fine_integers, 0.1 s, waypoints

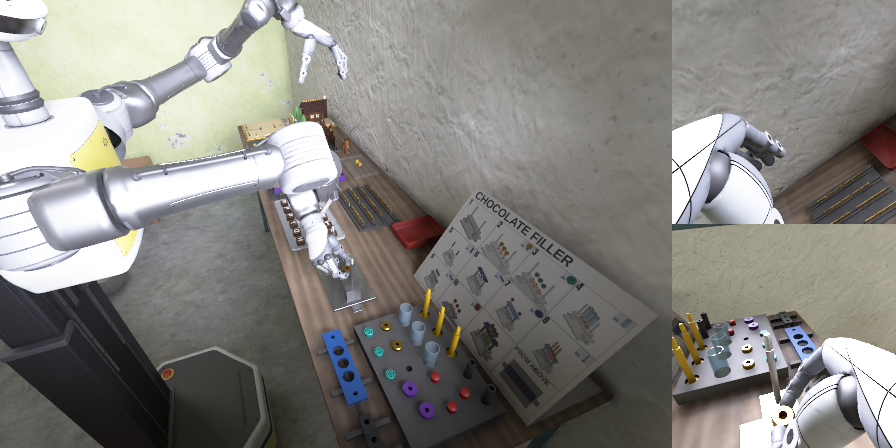R 584 -113 75, 55 -33 -77, -51 -86 0, 7, tips 17 35 122, 20 67 123, 7 48 68, -11 47 60. L 656 251 472, 0 0 -100, -100 0 0, 104, tips 9 10 133, 25 -112 135, 6 -113 135, -11 -113 131. Base. Camera 371 -698 697, 24 76 -60, 94 -33 -4
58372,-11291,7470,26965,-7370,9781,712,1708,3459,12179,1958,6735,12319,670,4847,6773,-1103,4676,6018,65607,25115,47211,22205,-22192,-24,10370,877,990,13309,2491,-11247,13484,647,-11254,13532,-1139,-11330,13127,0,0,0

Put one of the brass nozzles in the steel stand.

58318,-11312,6485,26934,-7409,9684,0,1791,4918,11703,2109,5328,11634,671,4771,6830,-1101,4654,6015,65596,25114,47218,22213,-22202,-22,10370,877,990,13310,2492,-11247,13484,647,-11254,13532,-1139,-11330,13127,1,3,2
